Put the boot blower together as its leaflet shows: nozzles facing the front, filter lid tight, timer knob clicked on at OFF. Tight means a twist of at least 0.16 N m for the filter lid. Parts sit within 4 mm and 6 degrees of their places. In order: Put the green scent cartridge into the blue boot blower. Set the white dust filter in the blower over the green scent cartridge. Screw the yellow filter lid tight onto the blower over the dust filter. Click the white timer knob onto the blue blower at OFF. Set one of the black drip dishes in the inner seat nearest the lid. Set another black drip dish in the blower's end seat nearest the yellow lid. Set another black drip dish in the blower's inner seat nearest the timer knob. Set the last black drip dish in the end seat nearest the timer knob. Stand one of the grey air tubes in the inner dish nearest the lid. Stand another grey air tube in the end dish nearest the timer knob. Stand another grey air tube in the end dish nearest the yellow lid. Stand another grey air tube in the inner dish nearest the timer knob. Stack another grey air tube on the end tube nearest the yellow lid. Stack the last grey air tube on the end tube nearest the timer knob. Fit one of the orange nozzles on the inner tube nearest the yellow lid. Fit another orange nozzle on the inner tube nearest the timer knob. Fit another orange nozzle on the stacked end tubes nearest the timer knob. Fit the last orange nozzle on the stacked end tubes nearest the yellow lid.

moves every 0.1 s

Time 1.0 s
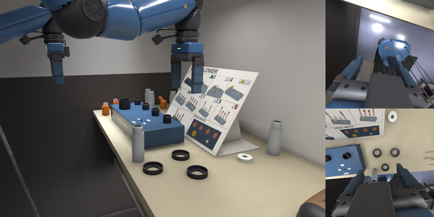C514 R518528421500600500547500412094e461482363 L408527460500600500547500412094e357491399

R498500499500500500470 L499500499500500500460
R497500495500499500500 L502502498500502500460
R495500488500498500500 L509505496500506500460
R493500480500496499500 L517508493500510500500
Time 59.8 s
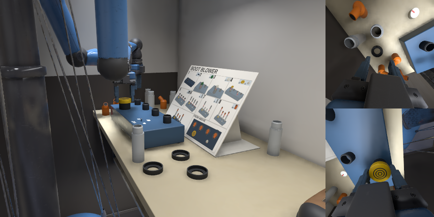C514 R458556514500600501406500465059e463511435 L466551575500600500472500404054e404506526

hold
hold
R500500500500502500514
hold
hold
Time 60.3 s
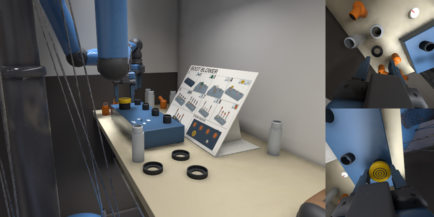C514 R458556514500600500406500467062e463511436 L466551575500600500472500404054e404506526

hold
hold
hold
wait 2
R500492500
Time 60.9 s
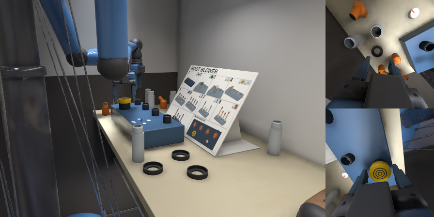C514 R458557515500600500405500468073e463511436 L466551575500600500472500404054e404506526

R501484499
R506480497500499499500
R513478495501498499500 L501499499
R522475492503497498500 L505496494500499500500
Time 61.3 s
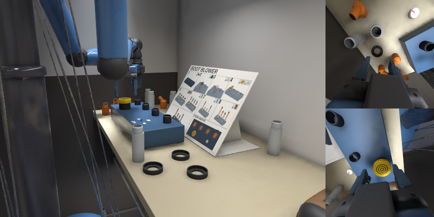C514 R461548513501600501406501467073e463511436 L466551575500600500472500404054e404506526

R530474489505496497506 L510493488
R539479485505495496500 L517489482500499500500
R545484482504494495500 L522487476500498500500
R548486481502494494500 L528491471500498500500
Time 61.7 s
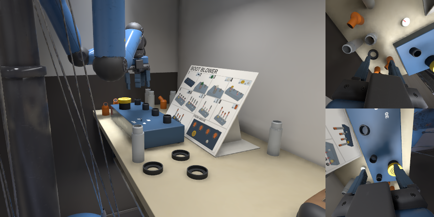C514 R477539507506599509409509460078e462510429 L472547567500600500475500403054e407506525

R549487481501494493500 L531497467500498500500
R549488481501493494500 L531506467500497500500
R549487481501493494500 L530516469500497500500
R550487481501494494500 L527527471500498500500
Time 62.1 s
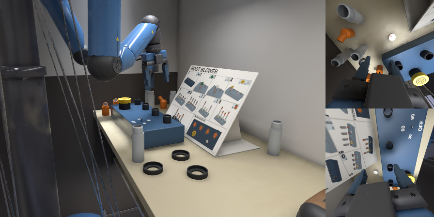C514 R499533498513598512414517452079e458510428 L486549553500600500478500402054e414504522

R549487481501494495500 L524535473500498500500
R544488483501494495500 L521537478500498500500
R539489485500495495500 L517535483500498499500
R532491488500497496500 L512529488
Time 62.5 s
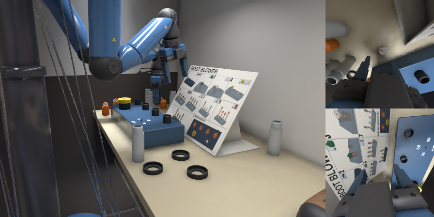C514 R516528491518597515419523445079e458511434 L495563544499600501481500402054e419502520

R524494491501498497500 L507523492
R515496495501498498500 L503515496
R508498497 L501508499
R503499499 L500503500
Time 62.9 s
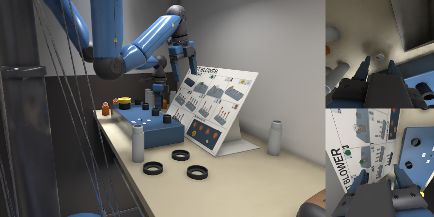C514 R526526488520597516422526443079e460511436 L498572540500600501482501402054e421501519

L499501501
hold
hold
L500505500
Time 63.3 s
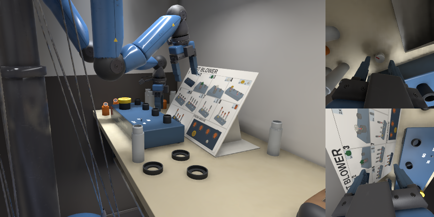C514 R526526488520597516422526443079e460511436 L497573541500600501482501402054e421501520

L499510499499499500500
L499511499
L499512500
L500512500
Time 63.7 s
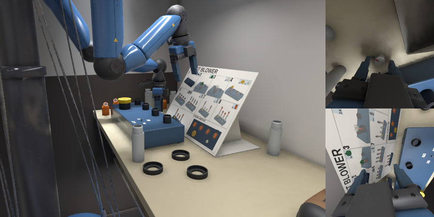C514 R526526488520597516422526443079e460511436 L497578541500600500483500402054e422500520

L500511500500500500465
L500507500
hold
L500500500
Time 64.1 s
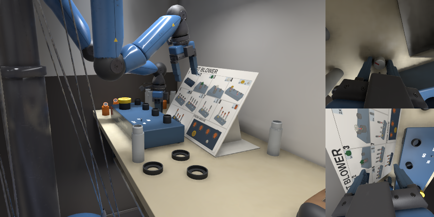C514 R526526488520597516422526443079e460511436 L497581541500600500483500402037e423500520

hold
hold
hold
hold
L500497500500495500500
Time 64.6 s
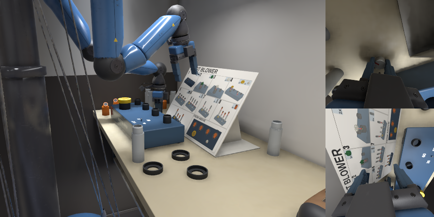C514 R526526488520597516422526443079e460511436 L497581541500600500484500401030e423500520

L500494500500489500500
L500491500500483500500
L500489500500477500500
L500485500500471500500
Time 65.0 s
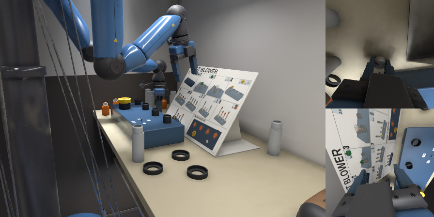C514 R526526488520597516422526443079e460511436 L497576541500600500514500401030e422500520

L500483500500466501500
L500482500500464501500
L500482500500464500500
L499482499500464500500
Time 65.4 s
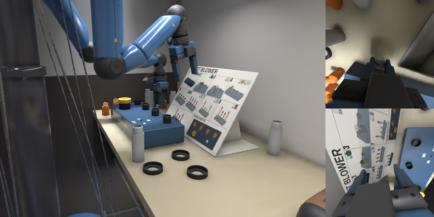C514 R526526488520597516422526443079e460511436 L497569541500600500563500422030e421501520

L499482499500464500500
L498483498500464500500
L497485497500464500500
L495487495500463500500
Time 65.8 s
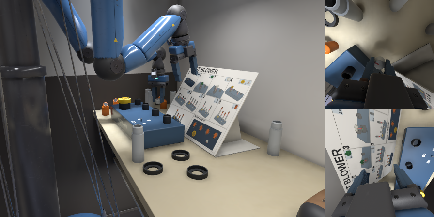C514 R526526488520597516422526443079e460511436 L496561540500600500595500467030e419502519

L492488493500463501500
L490490491500463501500
L489491489500464500500
L488492488500464500500
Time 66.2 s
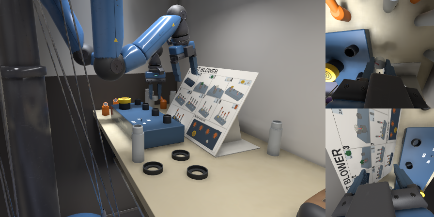C514 R526526488520597516422526443079e460511436 L492557535500600500597500523030e415504517

L488492489500464500500
L488492489500463500500
L489491489500463500500
L488491489500464500500
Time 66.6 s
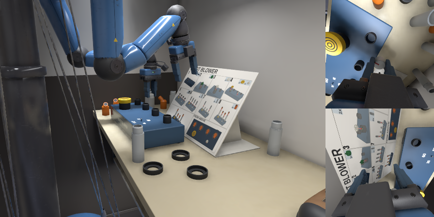C514 R526526488520597516422526443079e460511436 L487553530500600500570500571030e410506515

L488492489500464500500
L489492489500467501500
L490493490500472501500
L491494492500479500500
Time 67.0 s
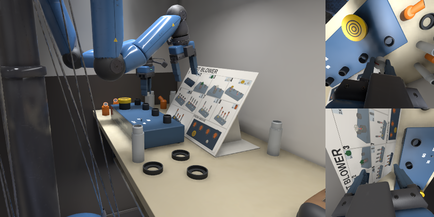C514 R526526488520597516422526443079e460511436 L482550526499600500535500594030e405508513

L493495494500484500500
L495496495500490500500
L497498497500496500500
L499499499500499500500
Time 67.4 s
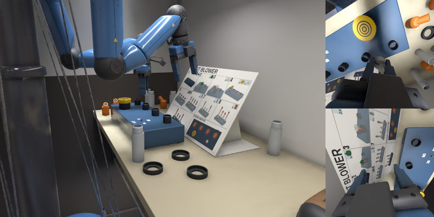C514 R526526488520597516422526443079e460511436 L480549524500600500519500598030e403508512

hold
hold
B499500497
B497501488
B493502474
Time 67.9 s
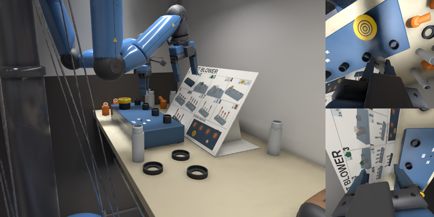C514 R526526486521597516421526444079e459511435 L480549523500600500520500598030e403508512

L499499499 B489503461
B486504450
B483505441
B482505434
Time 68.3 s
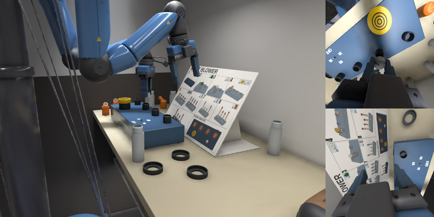C514 R523526465523597513414526456079e450511425 L484549509500600500535500594030e406508509

B481505429
B480506426
B478507427
B480506430
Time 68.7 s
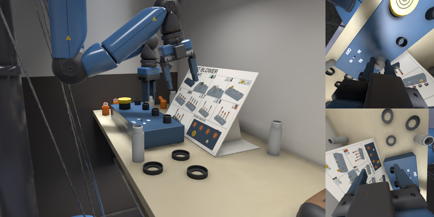C514 R516526436524597507406525476079e433511412 L487549487499600500554501584030e408508504

B482505435
L494498497 B484504443
B487503454
B491502466
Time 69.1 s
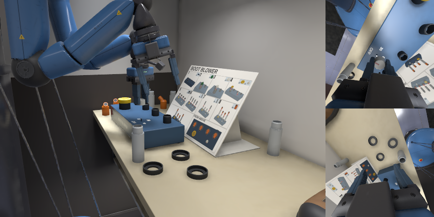C514 R501525413526596503404527492079e417511404 L481548468500600501568499574030e410508499

B496501478
B499501490
hold
hold
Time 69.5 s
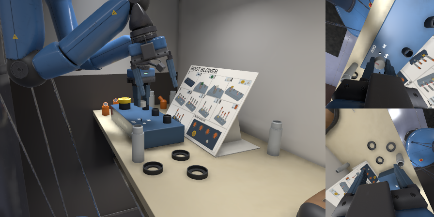C514 R500526408526597502403526497079e416511403 L482549464499600500571500570030e412508498

hold
hold
hold
hold
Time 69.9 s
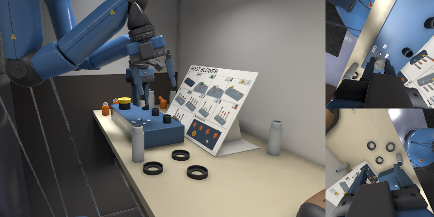C514 R498525408526597502404526497079e415511403 L481548464500600500571500570030e412508498

hold
hold
hold
R498506499500499501500 L499500500500499500500
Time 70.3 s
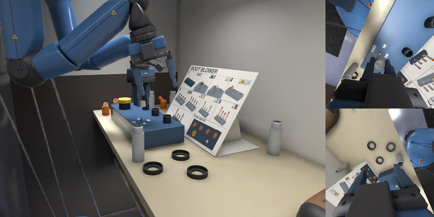C514 R499526408526597502403526497079e415511403 L482549464500600500571500570030e412508498

R498515498499498502500 L499500500500497500500
R497524497499497504500 L499500501500497500500
R497531497499497505500 L500501501500497500500
R497540496499496507500 L500501501500497500500
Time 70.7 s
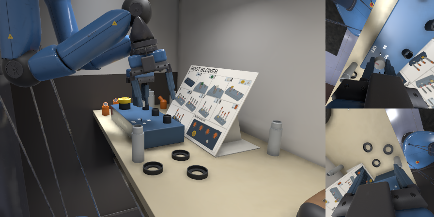C514 R498536407520598501402521493079e413511403 L481549464500600500568500573030e411508498

R496546495498494508500 L499501500500497500500
R495548495498494508500
R495548495499495507500
R496543495499495507500
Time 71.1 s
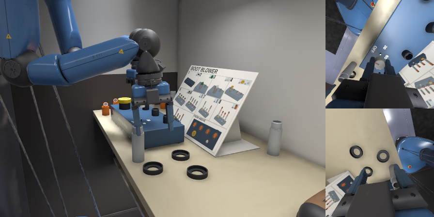C514 R496557405508600500402508485079e412511403 L481549464500600500566500575030e411508498

R496537496499496506500
R498529497500497504500
R498522498500497503500
R498513498
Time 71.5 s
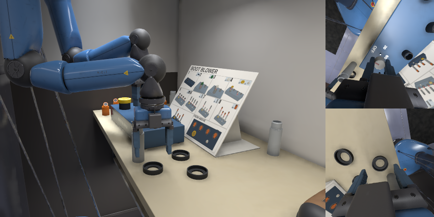C514 R495571403501600500402501479079e414511403 L481549464500600500566500575030e411508498

R499507499
hold
hold
hold
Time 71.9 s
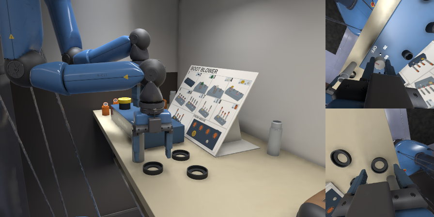C514 R494573403500600500402500479079e414511403 L481549464500600500566500575030e411508498

L501502501499499500500
L501504502
L501506502
L500508501
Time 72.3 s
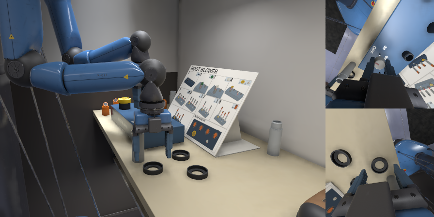C514 R494573403501600500402500479079e414511403 L482551465500600499566501575030e411508499

L500511500
L500513500
L500514500
L500513500
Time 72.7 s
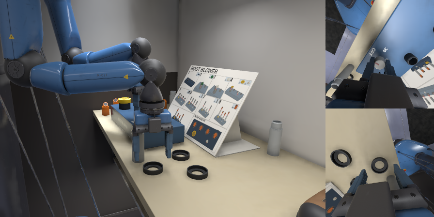C514 R494573403501600500402500479079e414511403 L482556465500600500566501575030e410509499

L500511500
L499509500
L500507500
L500505500
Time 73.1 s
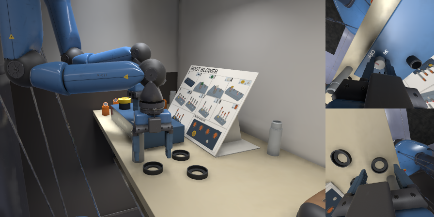C514 R494573403501600500402500479079e414511403 L482561465500600499566501575030e410509499

hold
hold
hold
L500501500
L500502500
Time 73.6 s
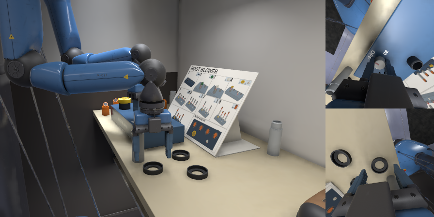C514 R494573403501600500402500479079e414511403 L482562465500600499566501575030e410509499

L500503500
L500505500
L500506500
L500507500
